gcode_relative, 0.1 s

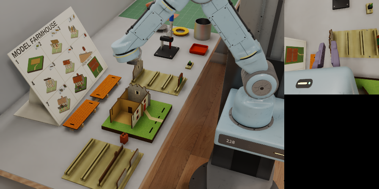R 67 -466 127, -81 -11 -57, -13 99 0, 17. Base. Camera 1222 25 838, -75 -31 -58, -38 93 0

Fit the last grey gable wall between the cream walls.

G91 G1 X-4.6 Y-1.2 Z-2.8 A0.0 B-0.1 C-2.0 S17.0
